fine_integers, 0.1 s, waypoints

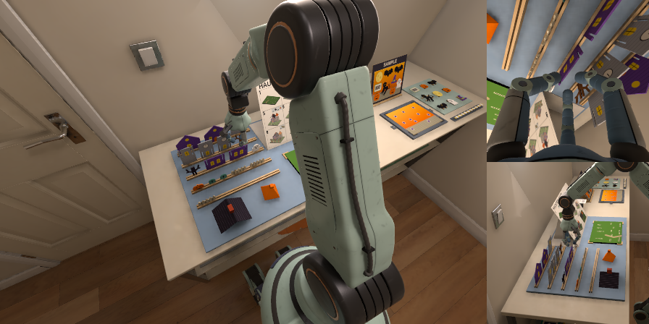R 497 -32 142, -1 0 -100, 100 4 -1, 26, tips 0 -21 146, 18 10 147, -18 10 147. Base. Camera 37 178 709, 51 -26 -82, -45 -89 0
49672,-3174,14155,-21696,-22627,86,2597,0,-2083,14644,1830,1043,14658,-1832,1041,14659,0,0,0

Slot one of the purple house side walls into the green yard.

49772,-3177,13514,-22121,-22182,82,2502,0,-2065,14674,1818,1023,14711,-1820,1021,14711,13,-26,-4
